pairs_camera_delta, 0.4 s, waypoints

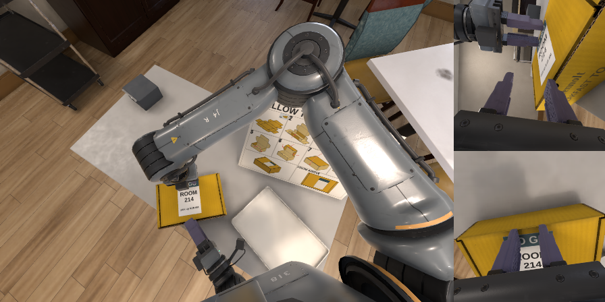R -137 104 597, 0 36 93, 98 -18 7, 30. L -108 229 527, -61 -69 39, 3 48 88, 48. Base. Head -20 69. Camera 1486, 0 -36 -93

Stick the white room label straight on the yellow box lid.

R: position x=+7 y=+34 z=-16 rotation rx=+0.0 ry=-0.1 rz=+0.0 | L: position x=+0 y=+1 z=+2 rotation rx=-0.6 ry=+0.1 rz=+0.0 grip=+2 | base forward=+0 left=+0 turn_left=+0.0
